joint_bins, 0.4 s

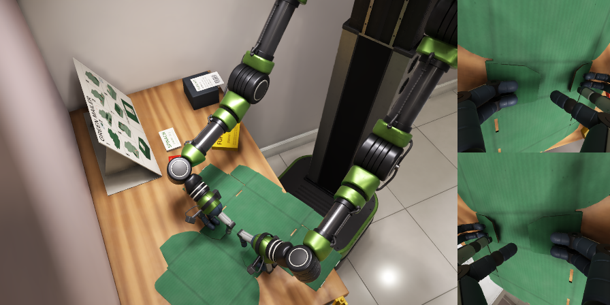R joints -1 33 44 67 -84 78, 640 -49 22, -1 45 -89, 0 -89 -45, 47, tips 0 -32 129, 12 32 131, -12 31 131. L joints 1 32 44 67 -85 77, 641 64 20, 0 -45 -89, 0 -89 45, 45, tips 0 32 129, 12 -30 130, -12 -30 130. Torso joints 658. Base. Camera 1060 364 1158, -46 -41 -79, -66 75 -1

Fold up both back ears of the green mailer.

128 122 147 120 125 141 96 128 128 128 128 128 128 128 128 128 128 118 168 101 119 156 96 128 128 128 128 128 128 128 128 128 128 128 128 128
